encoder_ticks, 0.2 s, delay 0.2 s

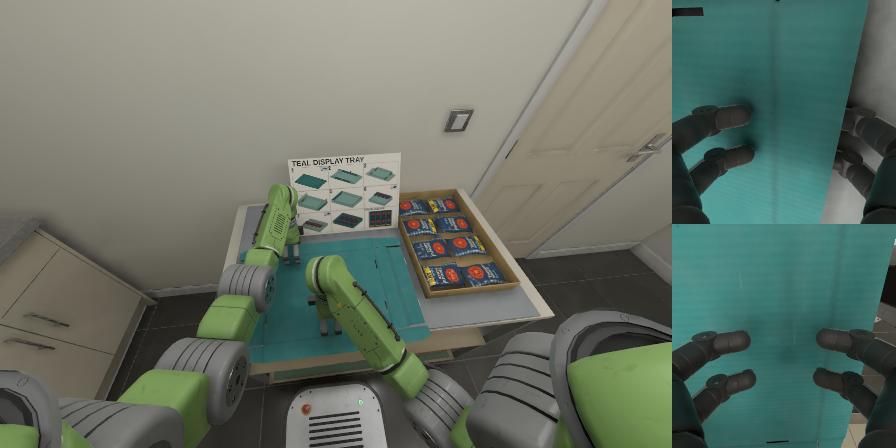R joints -36 -39 73 76 124 142 -20, 341 -9 55, 1 0 -100, -100 -2 -1, 48, tips 18 -32 130, 18 32 131, -18 32 131, -18 -32 130. L joints -9 32 29 31 134 133 -38, 578 107 19, -23 -1 -97, 97 2 -23, 48, tips 18 32 131, 18 -32 130, -18 -32 130, -18 33 131. Torso joints 747. Base. Camera 111 -7 740, 65 -6 -76, -9 -100 0
1636,1604,2882,2917,3464,3662,1817,48,18,-32,130,18,32,131,-18,32,131,-18,-32,130,1944,2414,2373,2405,3569,3557,1613,48,18,32,131,18,-32,130,-18,-32,130,-18,33,131,747,0,0,2048

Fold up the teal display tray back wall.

1718,1825,2785,2752,3519,3592,1787,48,18,-32,130,18,32,130,-18,32,130,-18,-32,130,1944,2405,2380,2412,3569,3558,1613,48,18,32,130,18,-32,130,-18,-32,130,-18,32,130,747,0,0,2048
